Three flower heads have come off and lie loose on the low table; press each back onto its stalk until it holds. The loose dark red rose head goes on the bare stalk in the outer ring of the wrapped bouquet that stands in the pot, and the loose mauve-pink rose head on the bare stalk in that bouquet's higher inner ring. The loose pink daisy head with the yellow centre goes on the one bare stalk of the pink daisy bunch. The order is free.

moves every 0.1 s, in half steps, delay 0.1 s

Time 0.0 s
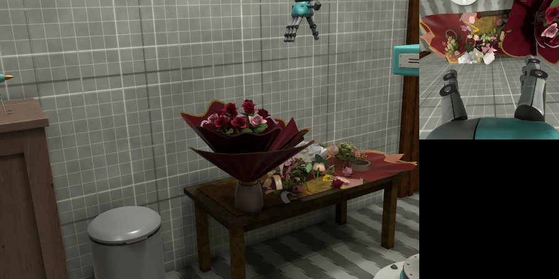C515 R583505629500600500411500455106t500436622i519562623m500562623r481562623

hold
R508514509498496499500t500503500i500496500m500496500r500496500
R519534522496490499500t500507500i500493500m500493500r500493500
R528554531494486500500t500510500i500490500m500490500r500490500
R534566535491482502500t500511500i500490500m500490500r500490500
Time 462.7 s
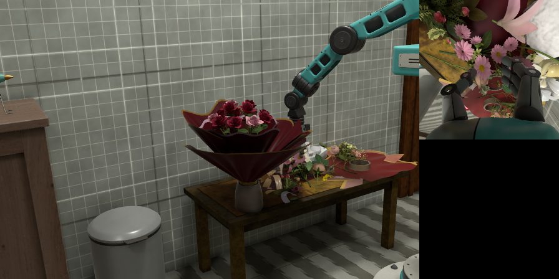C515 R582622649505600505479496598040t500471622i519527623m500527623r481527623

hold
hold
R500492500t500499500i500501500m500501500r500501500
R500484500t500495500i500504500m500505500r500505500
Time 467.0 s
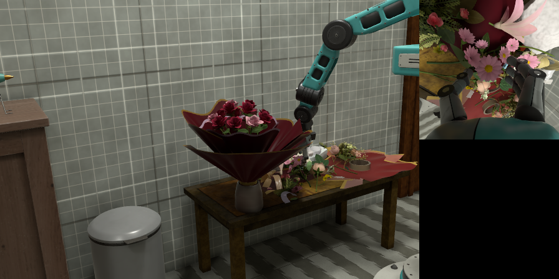C515 R583625643498592538480462590055t500464622i519535623m500535623r481535623

R497506503
R499506504
R499504502
R500502500
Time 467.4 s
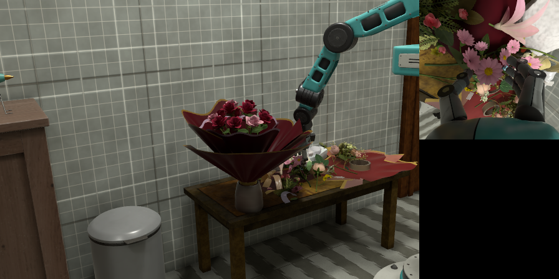C515 R582626643498592538480462590055t500464622i519535623m500535623r481535623

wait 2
Rt500503500i500496500m500497500r500496500
Rt500505500i500495500m500495500r500495500
hold
Rt500505500i500495500m500495500r500495500
Rt500503499i500499500m500499500r500499500
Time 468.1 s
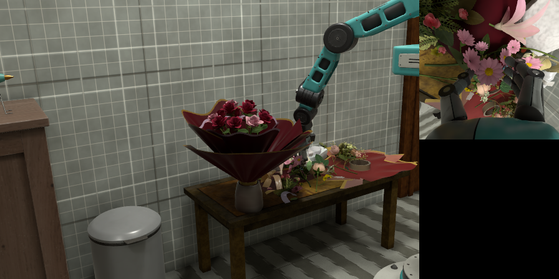C515 R582627643498592538480462590049t500467622i519531623m500531623r481531623

Rt500506499i500498500m500497500r500498500
Rt500507499i500498500r500498500
Rt500507499i500496500m500494499r500496500
Rm500493499
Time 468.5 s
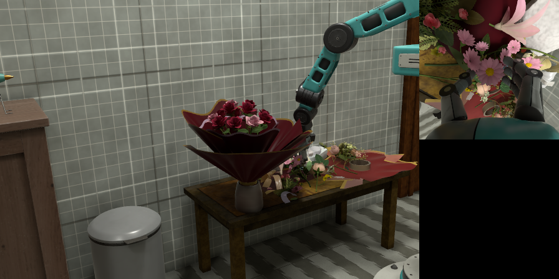C515 R582627643498592538480462590046t500470622i519529623m500531623r481529623

Rt500506499i500497500m500492499r500497500
Rr500498499
Rt500505500m500494500
Rt500503500m500495500
Rt500502500i500501500r500501501
Rt500501500r500502501
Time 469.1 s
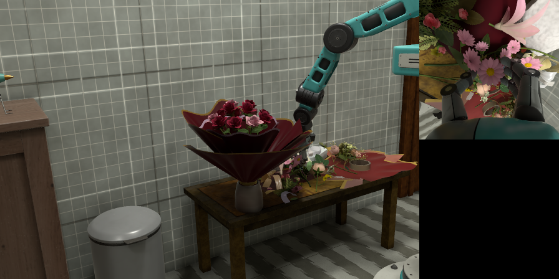C515 R582627643498592538480462590044t500472622i519525623m500531624r481525622

Rm500496500
Ri500501500
Rt500501500
Rm500497499r500501500
Ri500501500
hold
